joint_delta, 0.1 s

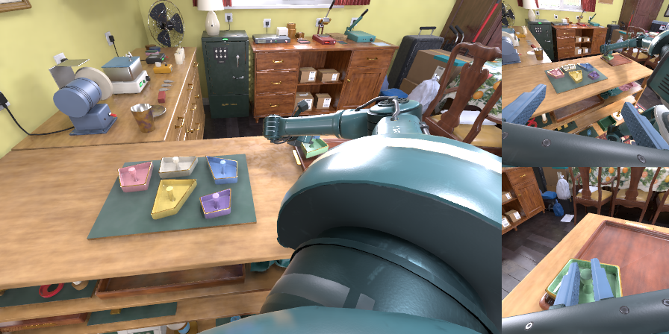R joints 34 81 -56 82 -155 95 107, 315 -734 78, -28 -86 -43, -96 23 16, 18. L joints 22 59 24 111 -47 90 -43, 356 287 364, 19 -94 -28, -98 -16 -13, 110. Torso joints 393. Base. Head -52 40. Camera 81 -68 491, 47 -61 -64, -79 -61 0

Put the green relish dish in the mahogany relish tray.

R494491498491499494512483 B500500500 E501500
